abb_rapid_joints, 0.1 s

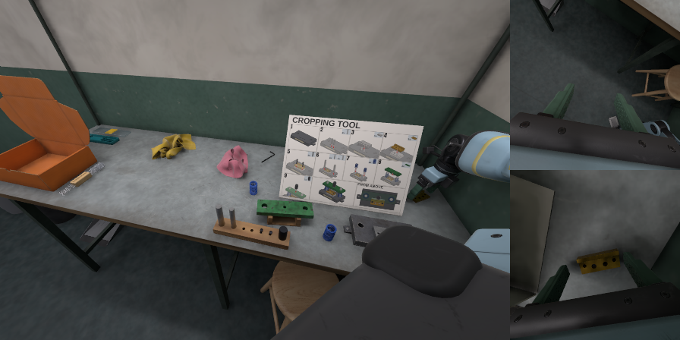R joints 63 86 -66 40 -65 66 -40, 282 -832 28, 10 -2 -99, -21 -98 0, 91. L joints 60 74 -35 127 -109 73 20, 461 329 146, 42 -20 -89, -44 -90 0, 68. Torso joints 426. Base. Head -32 39. Camera 176 -45 546, 66 -41 -63, -53 -85 0
T_ROB_R: MoveAbsJ [63.0,86.4,-66.5,39.7,-65.4,65.7,-40.4], vmax, fine, tool0;
T_ROB_R: g_MoveTo 90.8;
T_ROB_L: MoveAbsJ [60.1,74.3,-34.9,127.1,-108.5,72.9,20.0], vmax, fine, tool0;
T_ROB_L: g_MoveTo 67.9;
Set_torso [426.3];
Set_base [0.0,0.0,0.0];
Set_head [-32.0,39.1];

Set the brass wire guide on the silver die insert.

T_ROB_R: MoveAbsJ [62.1,85.1,-66.7,38.2,-64.6,64.7,-41.3], vmax, fine, tool0;
Set_base [0.2,0.2,0.0];
